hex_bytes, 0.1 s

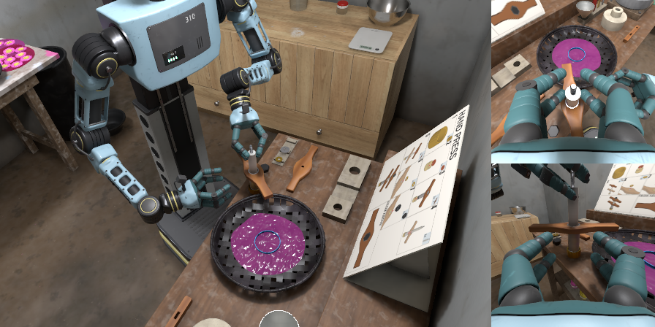R -139 859 745, 92 0 39, 39 0 -92, 56, tips 19 -36 131, 19 36 131, -19 36 131, -19 -36 131. L -44 771 777, 18 58 -79, -97 -1 -23, 19, tips 19 17 131, 19 -17 131, -19 -18 131, -19 18 131. Base. Camera 1745, -6 72 69, 100 8 0

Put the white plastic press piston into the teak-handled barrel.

8008008008008008007F08008008008008008008008008008008008007D47FB823800800800D43800800800800800800800800800800800800800800800
